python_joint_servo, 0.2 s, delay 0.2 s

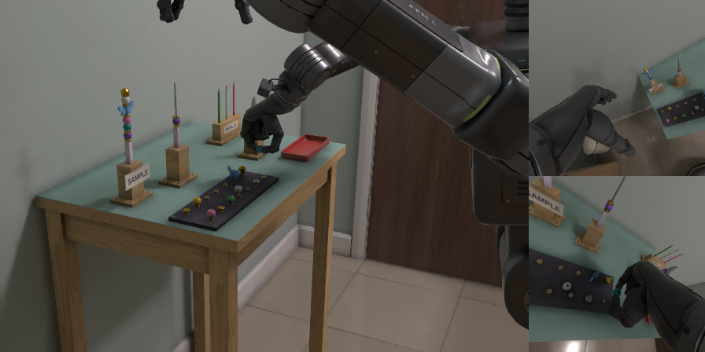R joints 95 54 -94 120 -132 89 -85, 497 -242 57, 0 0 -100, 89 -45 0, 4, tips 17 33 107, 18 59 108, 7 44 66, -10 42 59, -22 41 54. L joints 131 24 -82 90 87 -96 66, 501 53 377, 0 0 -100, -100 0 0, 96, tips 15 12 123, 21 -106 124, 4 -106 125, -13 -107 122, -28 -104 102. Torso joints 204. Camera 155 1012 507, 24 -90 -36, -96 -26 1
right.servo_j([1.653, 0.938, -1.638, 2.095, -2.296, 1.546, -1.478])
right.gripper.move(0.004)
right.move_thumb(0.017, 0.033, 0.107)
right.move_index(0.018, 0.059, 0.108)
right.move_middle(0.007, 0.044, 0.066)
right.move_ring(-0.010, 0.042, 0.059)
right.move_little(-0.022, 0.041, 0.054)
left.servo_j([2.292, 0.412, -1.438, 1.573, 1.519, -1.682, 1.156])
left.gripper.move(0.096)
left.move_thumb(0.015, 0.012, 0.123)
left.move_index(0.021, -0.106, 0.124)
left.move_middle(0.004, -0.106, 0.125)
left.move_ring(-0.013, -0.107, 0.122)
left.move_little(-0.028, -0.104, 0.102)
torso.move(0.204)

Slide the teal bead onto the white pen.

right.servo_j([1.803, 0.871, -1.555, 1.945, -2.116, 1.536, -1.720])
right.gripper.move(0.000)
right.move_thumb(0.017, 0.035, 0.105)
right.move_index(0.018, 0.055, 0.107)
right.move_little(-0.021, 0.040, 0.054)
left.servo_j([2.294, 0.412, -1.437, 1.572, 1.520, -1.684, 1.155])
